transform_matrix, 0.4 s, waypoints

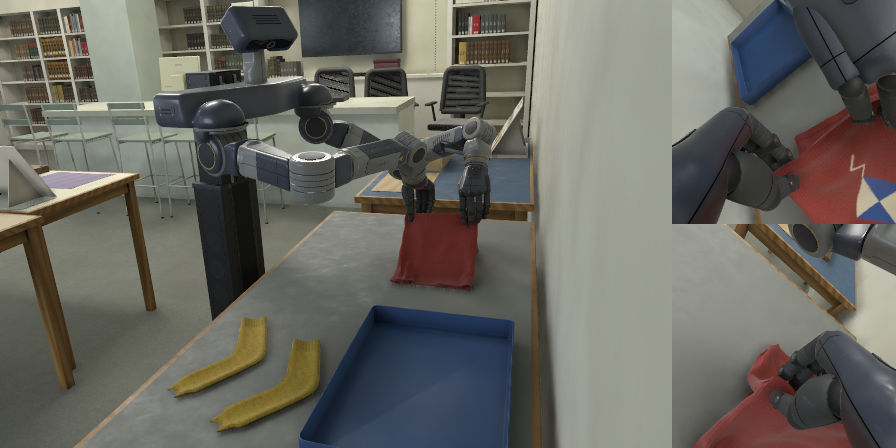R 432 112 149, 0 0 -100, -18 98 0, 1, tips 17 42 123, 20 60 126, 2 56 126, -12 51 123, -28 51 109. L 572 139 149, 0 0 -100, -18 98 0, 2, tips 14 -33 124, 21 -50 126, 3 -51 126, -13 -47 121, -28 -49 109. Base. Camera 934 -1154 599, -48 82 -32, 87 49 -5
right matrix: -0.984 -0.181 0.001 0.432 -0.181 0.984 0.001 0.112 -0.001 0.001 -1.000 0.149; gripper: 0.001; thumb: 0.017 0.042 0.123; index: 0.020 0.060 0.126; middle: 0.002 0.056 0.126; ring: -0.012 0.051 0.123; little: -0.028 0.051 0.109
left matrix: -0.983 -0.181 0.000 0.572 -0.181 0.983 -0.004 0.139 0.001 -0.004 -1.000 0.149; gripper: 0.002; thumb: 0.014 -0.033 0.124; index: 0.021 -0.050 0.126; middle: 0.003 -0.051 0.126; ring: -0.013 -0.047 0.121; little: -0.028 -0.049 0.109
base: 0.000 0.000 0.000

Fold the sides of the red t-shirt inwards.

right matrix: -0.985 -0.175 0.003 0.434 -0.175 0.985 -0.003 0.116 -0.003 -0.003 -1.000 0.189; gripper: 0.000; thumb: 0.019 0.068 0.109; index: 0.019 0.037 0.117; middle: 0.004 0.045 0.121; ring: -0.013 0.048 0.121
left matrix: -0.982 -0.186 0.000 0.574 -0.186 0.982 -0.001 0.144 0.000 -0.001 -1.000 0.189; gripper: 0.000; thumb: 0.019 -0.068 0.108; index: 0.019 -0.030 0.116; middle: 0.005 -0.040 0.120; ring: -0.013 -0.048 0.122; little: -0.028 -0.050 0.109
base: -0.001 0.000 0.000
